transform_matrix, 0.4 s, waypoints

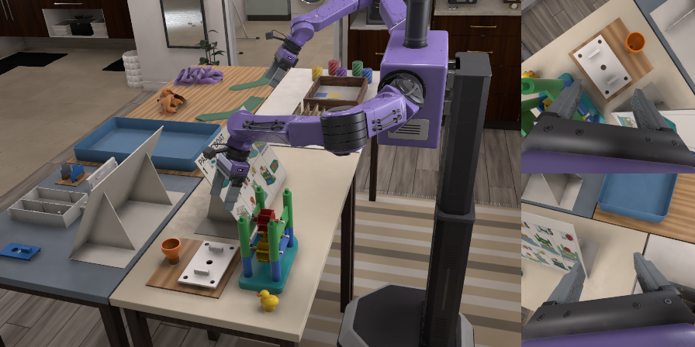R 549 -196 324, 52 25 -82, 44 -90 0, 80. L 511 427 209, 29 30 -91, 69 -72 -1, 80. Base. Camera -4 1512 963, 30 -81 -50, -95 -30 -7
right matrix: 0.736 0.436 0.517 0.549 0.357 -0.900 0.250 -0.196 0.575 0.000 -0.818 0.324; gripper: 0.080
left matrix: 0.659 0.693 0.292 0.511 0.628 -0.720 0.295 0.427 0.415 -0.011 -0.910 0.209; gripper: 0.080
base: 0.000 0.000 0.000

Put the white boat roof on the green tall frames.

right matrix: 0.737 0.436 0.517 0.549 0.357 -0.900 0.251 -0.195 0.574 0.000 -0.819 0.324
left matrix: 0.899 0.255 0.356 0.537 0.237 -0.967 0.094 0.429 0.368 0.000 -0.930 0.138
